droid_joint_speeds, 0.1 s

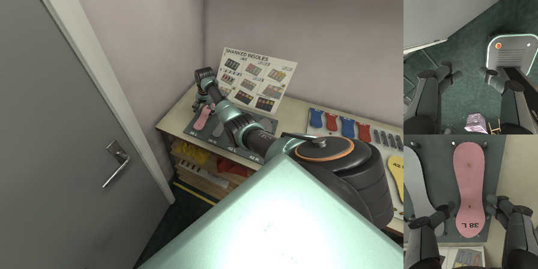R joints 44 20 54 14 -98 -41, 616 -425 901, 2 -2 -100, 87 49 1, 57, tips 0 -37 145, 12 37 147, -12 37 147. L joints -38 9 128 0 -92 89, 208 290 774, -3 13 -99, -11 -99 -12, 30, tips 0 24 145, 12 -23 147, -12 -23 147. Torso joints 758. Base. Head -36 52. Camera 115 -44 1512, 50 -36 -79, -59 -81 0

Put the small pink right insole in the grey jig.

[-0.10, 0.05, 0.19, 0.08, -0.07, 0.03, 0.55, 0.000, 0.000, 0.000, 0.000, 0.000, 0.000, 0.000, 0.000, 0.000, -0.08, -0.04, 0.06, -0.05, 0.05, -0.01, 0.76, 0.000, 0.000, 0.000, 0.000, 0.000, 0.000, 0.000, 0.000, 0.000, 0.000, -0.116, -0.062, -0.23, 0.00, 0.00]
